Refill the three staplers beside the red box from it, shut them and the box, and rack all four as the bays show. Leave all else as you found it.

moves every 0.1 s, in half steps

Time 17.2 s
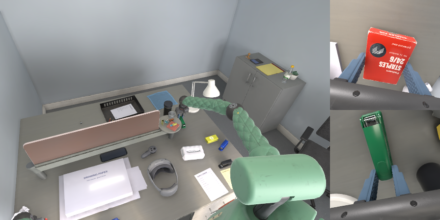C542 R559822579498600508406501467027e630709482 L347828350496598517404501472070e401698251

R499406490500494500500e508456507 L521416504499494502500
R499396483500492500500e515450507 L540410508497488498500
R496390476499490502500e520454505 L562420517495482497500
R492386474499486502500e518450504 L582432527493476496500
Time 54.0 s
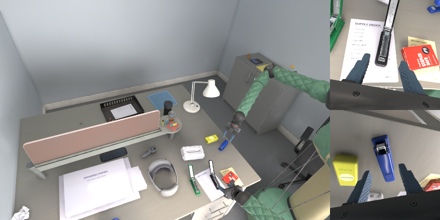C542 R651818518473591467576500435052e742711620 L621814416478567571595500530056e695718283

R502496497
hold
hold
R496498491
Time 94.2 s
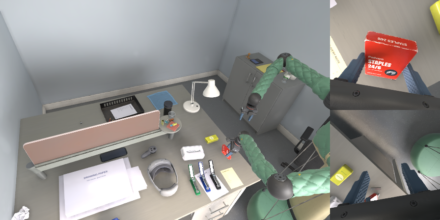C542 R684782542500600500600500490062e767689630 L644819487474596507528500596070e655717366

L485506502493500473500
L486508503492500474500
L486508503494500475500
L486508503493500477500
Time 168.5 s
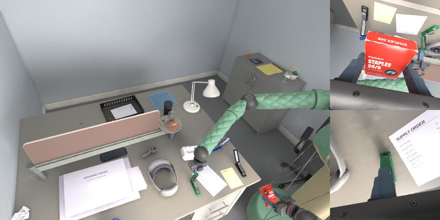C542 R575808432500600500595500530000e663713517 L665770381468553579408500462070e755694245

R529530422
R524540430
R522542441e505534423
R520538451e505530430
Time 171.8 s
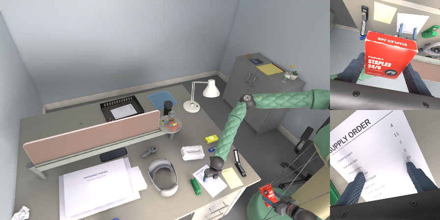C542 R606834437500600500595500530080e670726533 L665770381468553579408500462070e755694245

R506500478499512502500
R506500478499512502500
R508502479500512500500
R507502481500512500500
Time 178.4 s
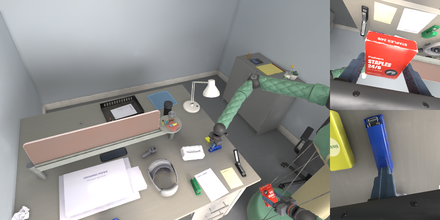C542 R619823501500600500544500410000e698718587 L666769381468553578408500462070e755694245

R503504502
hold
hold
hold
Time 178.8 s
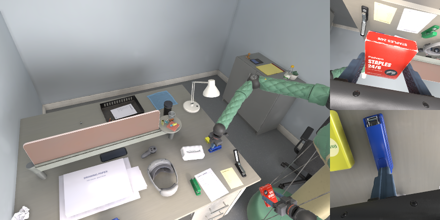C542 R619824501500600500545500410000e698718587 L665770381468553578408500462070e755694245

R505492503
R506482501e493492496
R512468496500494500500e494484499
R522456487500484500500e496482502
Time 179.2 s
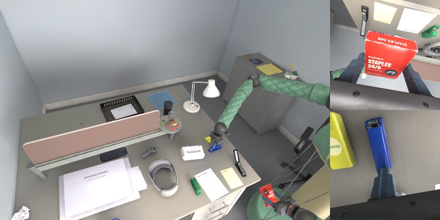C542 R621819500500600500547501412000e698716588 L665770381468553579408500462070e755694245

R541450471500468500500e496480502
R560452455500452500540e495480501
R574454444500440500540e490480497
R581458439500434500540e488482493
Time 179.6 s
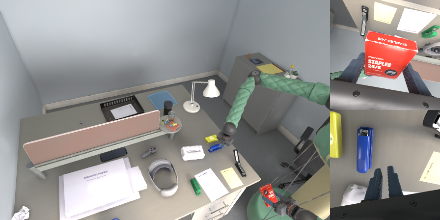C542 R634809490499600500577501436023e698710590 L665770381468553579408500462070e756694245

R585460437500430500536e484482488
R582464438501430498500e478482482
R585472437501430498500
R586478435499430497500
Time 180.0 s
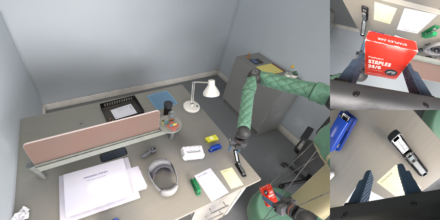C542 R650803477499600500597501477048e695706588 L665770381468553579408500462070e755694245

R585488437499432497500
R576492443500438500500e470498465
R558494458500454500500e474496470
R536496475500472500500e481500477
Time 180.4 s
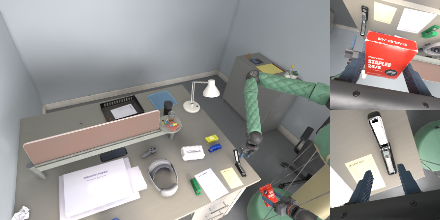C542 R666801464499600500597500524048e690705582 L665770381468553579408500462070e755694245

R517498492498488499500e491502488
R507498500
R501496503500500500500
R502498501
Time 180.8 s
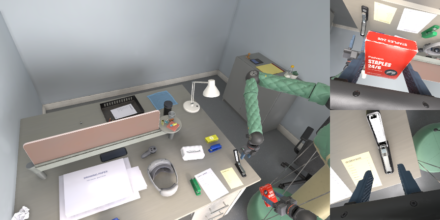C542 R667801464500600500596500528048e689705581 L665770381468553578408500462070e755694245

R501498505500500500460
R495498523500500500460
R488498547500500500460
R481500577500500500479
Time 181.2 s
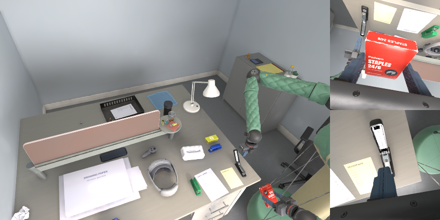C542 R665801470500600500596500528000e692704585 L665770381468553579408500462070e755694245

R476502598
R472508604e554484558
R473520603e550490549
R477544580e535508531
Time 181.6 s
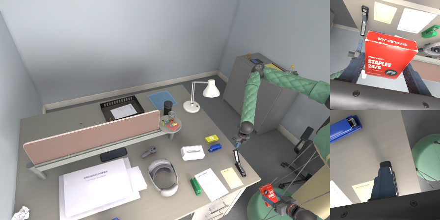C542 R659805492500600500596500528000e704701598 L666769381468553578408500462070e755694245

R485566556e517524510
R494578525e498536492
R503568495e483538478
R509530477
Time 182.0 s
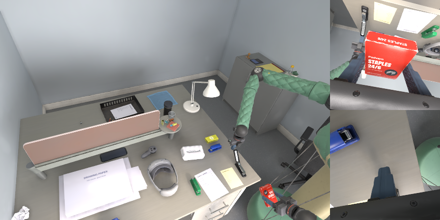C542 R658821495500600500596500528000e706707598 L665770381468553578408500462070e755694245

R511484470
R513460468
R514456466
R514456457
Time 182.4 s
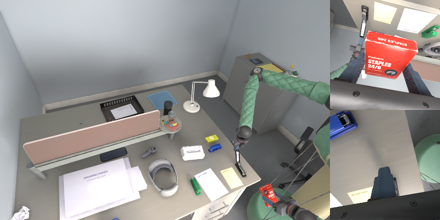C542 R661813488500600500596500528000e703706596 L666769381468553579408500462070e755694245

R516458447
R520466437e460496462
R524474426e453502450
R527494418e449518438
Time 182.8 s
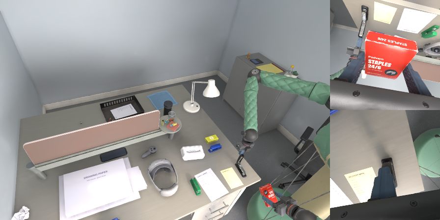C542 R664807475500600500596500528000e695705588 L665770381468553579408500462070e755694245

R528512416e448530431
R526530422
R524542430
R520544440
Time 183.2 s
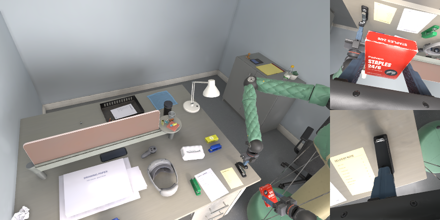C542 R670814456500600501596500528000e686713574 L665770381468553579408500462070e755694245

R516538451
R512532465
R508526479
R506520490
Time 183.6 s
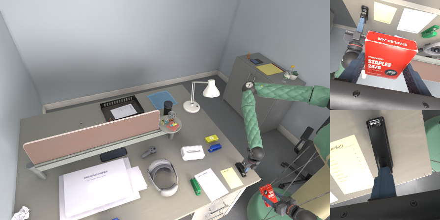C542 R672821449500600501596500528000e683720566 L665770381468553579408500462070e755694245

R504516498
R502512501
R502508504
hold
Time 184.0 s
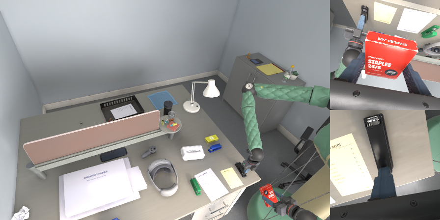C542 R672824449500600500596500528000e683722565 L665770381468553579408500462070e755694245

hold
hold
R501492503e494494494 L497500517498498499500
R500480504e493486496 L489502533
R492458505e491472499 L476506558498498499500
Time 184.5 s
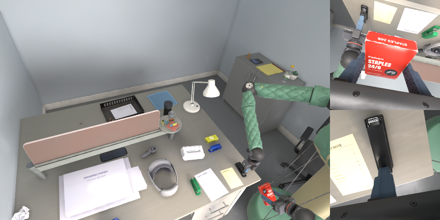C542 R672823449500600500596500528000e682721566 L665770383467553578408500461070e751695246

R482438506503498502500 L467510578496496500500
R462420509507494504500 L459514594496496500500
R446410512510492503540 L458514601497496498500
R435404514510490503540 L457514602497496498500
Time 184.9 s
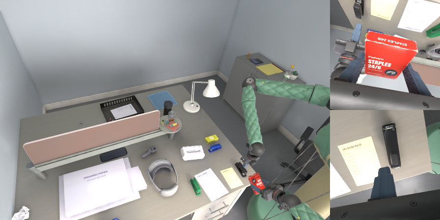C542 R663806451498600505595501531000e680710566 L655774403467556576409501459070e730705255

R432404515510490503540e482432491 L456514600496496500500
R431404517511490505540e481428486 L459512599496496500500
R429400517511490505540e483430485 L457514602496494500500
R430402516511490505540e486438484 L458514601496494500500
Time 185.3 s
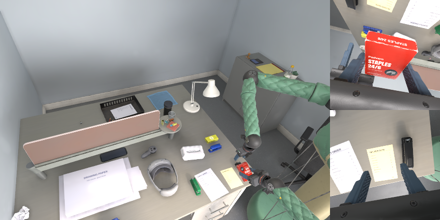C542 R648786454494599512592501539068e677694565 L645777424465559573410500456070e711720270

R428402515511492505532e487440483 L458514601497496498500
R431406514511492505500e486442480 L458514596497496498500
R440416515511492505500e490450482 L463512585496496500500
R456438511507494504500e494466487 L476510563
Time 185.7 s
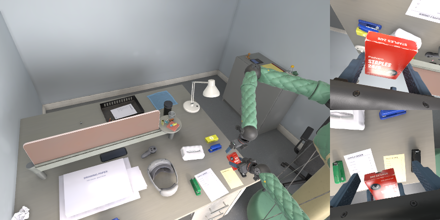C542 R633767457490598520589500545100e675680563 L635781445464561570411500454070e695730288

R473458507505496503500 L487502537e468510541
R489476503 L495498516
L501496505
hold
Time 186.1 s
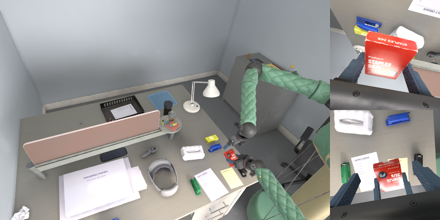C542 R629761457489597522589500546100e674676561 L633782449463561570411500454070e692732292

hold
hold
hold
R503500502 L502498501
L503500499
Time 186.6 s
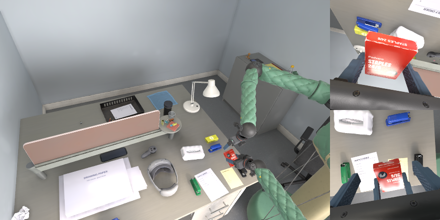C542 R629762458489597522589500546100e674676561 L633782449463561570411500454070e692732292

hold
hold
hold
R499510506487500494460
R495524511472500485460
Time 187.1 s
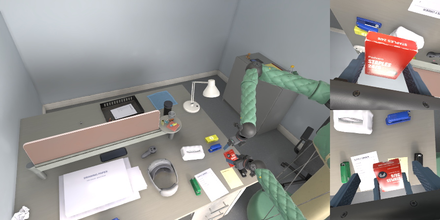C542 R628762457490598519589500546100e675677563 L633782449463561570411500454070e692732292

R493536519459500480460
R493540519452498475460
R495542520450498474472
R494540517450500474500
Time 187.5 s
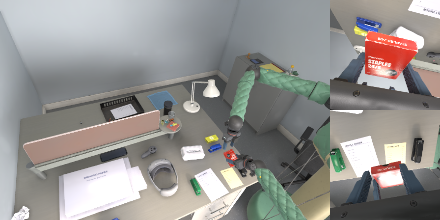C542 R626771461508599486588500547044e684692577 L633782449463561570411500454070e692732292

R495534511459500480500
R500526504471500487500
R503516495484500492500
R508510491
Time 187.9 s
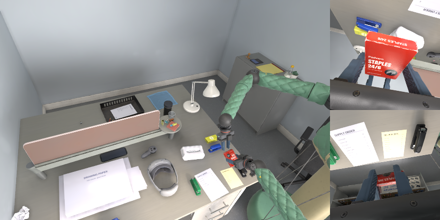C542 R625777463519591464588501547032e690704583 L633782449463561570411500454070e692732292

R507504488 L503496499
R507504492
R506502494e489502487
R505500496
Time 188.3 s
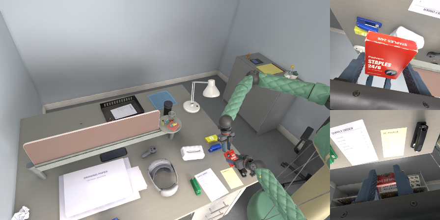C542 R627779461519591463588500547032e690705582 L633782449463561570411500454070e692732292

hold
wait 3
R503496499
R502496501
R500494504
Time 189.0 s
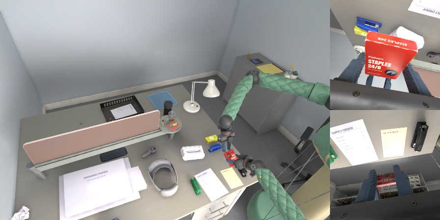C542 R627779461519591463588500547032e689704582 L633782449463561570411500454070e692732292

R499492506
R495486511
R496478514505500503540
R500462507522502511540
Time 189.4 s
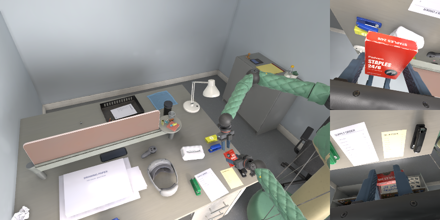C542 R625776463518592466588500547032e690703583 L633782449463561570411500454070e692732292

R507448497539502521540
R510444483552500529540e446414439
R513448478560500532540e436410417
R515454476555500529525e441422413
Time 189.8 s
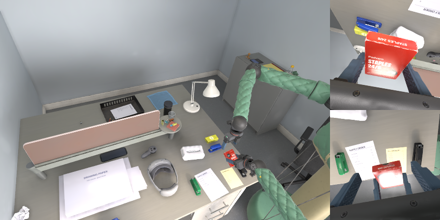C542 R627765460497600504588501547100e681685573 L633782449463561570411500454070e692732292

R512464479547500524500
R508480491527500514500 L502498501498498499500
R504492500
hold
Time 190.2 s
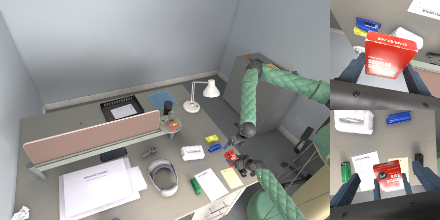C542 R628762458488597520588501547100e675676563 L633782449463562569412500453070e692732292

hold
L503496502
hold
R502498497
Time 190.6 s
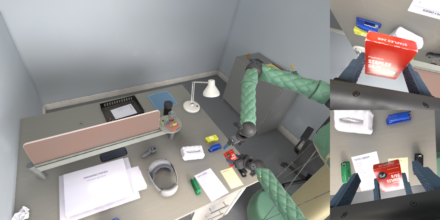C542 R628761458488597520588501547100e675676563 L633782449463562569412500453070e692731292

R504498498 L503496499
hold
R503496502
L503498502
hold
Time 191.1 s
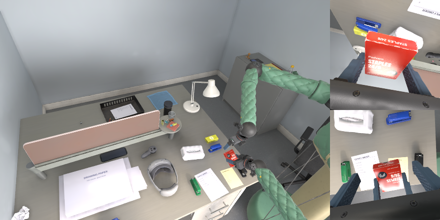C542 R629761457488597520588501547100e675676562 L633782449463562569412500453070e692731292

R498502499500500500460 L505496496
R489512491498502499460 L510494483
R474528482497504498460 L520490463
R455546470495504497479 L530486439
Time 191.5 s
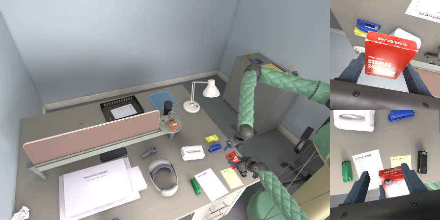C542 R625765455490598519589500546060e673679560 L635781445463562569412500453070e695730288

R439562458492506498500 L539480421
R432568454492506498500e471558433 L540474414
R429572455492506498500e473560430 L536464426
R429572455489508498500e475564426 L525446447
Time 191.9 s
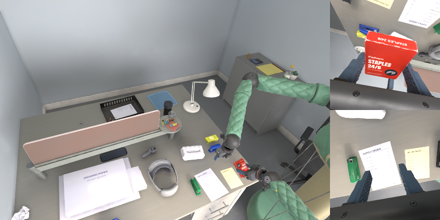C542 R609782444494599513591500541052e668690548 L643774425463562569412500453070e707722273

R426576455489508498500e478568424 L511426462497496498500
R427572458489508498500e480568418 L498410468493492496500
R428572456489508498500e483570412 L490400466492490493500
R427574451489506498500e485572402 L486390461491488492500e499430486
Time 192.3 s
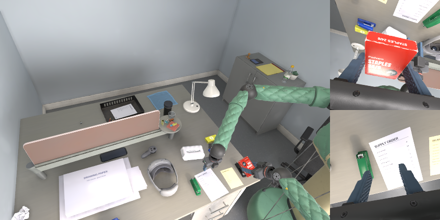C542 R595796436497600507593500536052e664703533 L642758418461565565414501448070e711709267

R429570452491506499500e489570395 L487390457489486491500e501434487
R434566455491506499500e494568391 L488392458489486491500e500444488
R445556464493506500500 L488392458491486492500e502446492
R461540476496504500500 L487390459490486494500e501450494
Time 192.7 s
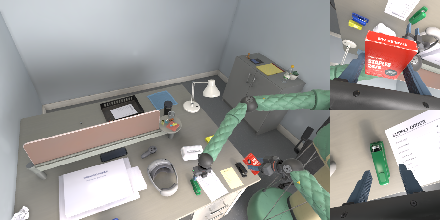C542 R579813425500600501595499531052e662715514 L638732407459573555421502438070e713695263

R477518488497502501500 L491412469491488495500e498462499
R493504496497502501500 L497452486495494497500
hold
hold
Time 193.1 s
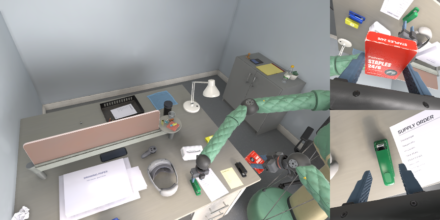C542 R577814424500600500595500530052e663717509 L637723404458576551424502435070e713690262

hold
hold
hold
R501494505
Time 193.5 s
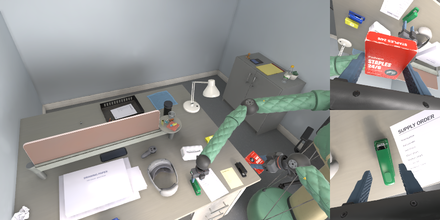C542 R577814424500600500595500530052e663717509 L637724404458575551424502435070e713690262

L504498505
hold
hold
hold
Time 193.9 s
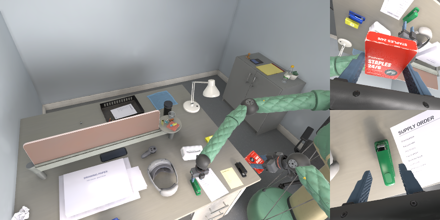C542 R577814424500600500595500530052e663717510 L637724404458575551424502435070e713690262

R505504496 L494452482495492497500
R507514488 L490408463492486493500
R510526483 L489388456491486492500
R510534483 L490392459489486491500e492454505
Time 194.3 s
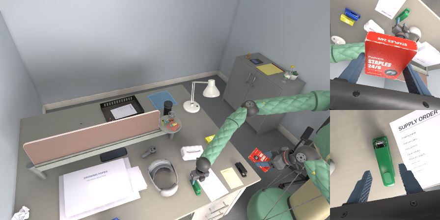C542 R578818422500600500595500530052e663719507 L635709397458579544429501430070e714684262

R507536488 L489396460489486491500e491450506
R502532497 L490402463490488494500
R502520501e508520463 L492430474493492496500
R504510500499500502466 L497456486495494497500
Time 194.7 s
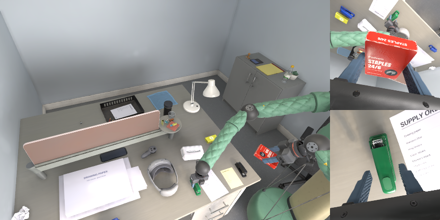C542 R578825420500600500595500530052e664724504 L632690389459584535435500424070e713674263

L501478494
R503500502 L503492499
hold
hold
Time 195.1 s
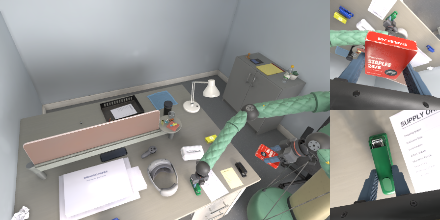C542 R578826420500600500595500530027e664724503 L632687388459585534436500423070e713672263

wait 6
L502494504
hold
hold
hold
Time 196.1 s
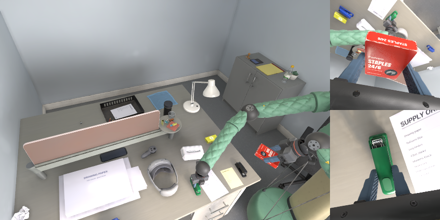C542 R578826420500600500595500530027e664724504 L632687388459585534436500423070e713672263

R502486501
R503472502
R505448503500502500500
R509428505500506500500 L505496503
